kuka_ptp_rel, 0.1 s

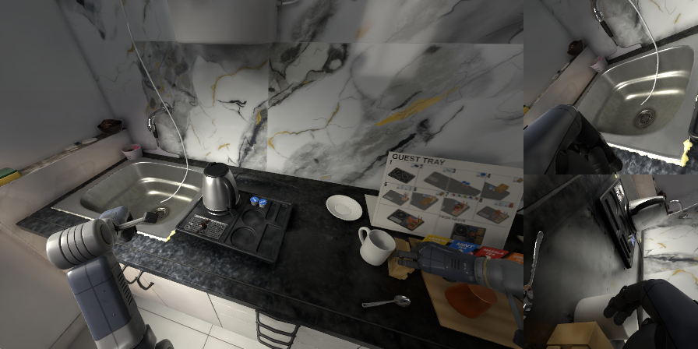R joints 95 36 -50 97 79 -96 -98, 395 -428 949, 50 -11 -86, 35 93 9, 53, tips 15 13 124, 24 81 125, 6 81 125, -10 40 66, -21 39 60. L joints 17 19 13 124 -5 -91 -2, 442 394 1007, 21 13 -97, -83 -50 -25, 0, tips 21 -44 80, 17 -48 125, 6 -44 74, -10 -40 66, -22 -39 60. Torso joints 597. Base. Camera 119 2 1473, 80 2 -60, 3 -100 0

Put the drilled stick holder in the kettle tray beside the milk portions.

R: PTP_REL {A1 -0.07, A2 -0.10, A3 -0.03, A4 0.07, A5 -0.11, A6 0.07, A7 0.04}
R: GRIP(53.3)
